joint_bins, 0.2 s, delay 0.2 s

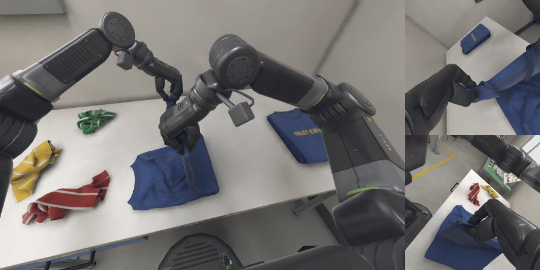R joints 90 35 -64 122 102 -75 -2, 320 -15 1070, 0 0 -100, 0 100 0, 2, tips 15 30 124, 21 47 125, 5 47 125, -13 47 122, -28 49 109. L joints 97 19 -75 70 109 -76 -35, 530 -8 1072, 0 0 -100, -5 100 0, 1, tips 15 -33 124, 21 -49 125, 4 -49 126, -12 -47 122, -27 -49 110. Torso joints 276. Base. Head -12 45. Camera 99 -17 1365, 65 -15 -74, -21 -98 1

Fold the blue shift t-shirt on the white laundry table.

126 118 120 127 116 130 135 0 128 128 128 128 128 128 128 128 128 128 128 128 128 128 128 120 139 130 138 127 133 124 0 128 128 128 128 128 128 128 128 128 128 128 128 128 128 128 128 128 128 128 128 128
